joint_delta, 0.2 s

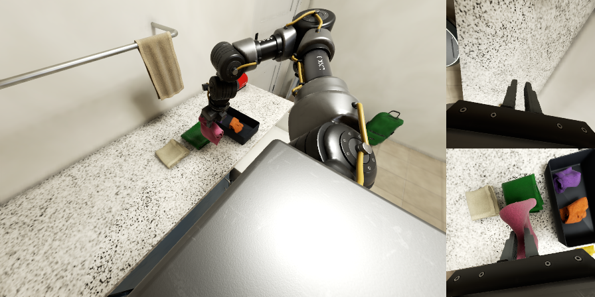R joints 114 62 -117 129 -70 -13 -26, 470 -383 457, 34 0 -94, 1 -100 0, 15. L joints 124 58 -119 142 -62 -15 84, 458 296 517, 47 -17 -87, 88 11 46, 16. Torso joints 805. Base. Head -48 52. Camera 101 -55 907, 41 -46 -79, -74 -67 0

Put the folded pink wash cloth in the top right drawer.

R526564488487499517422495 L499499500500500499500500 B500500500 E501500
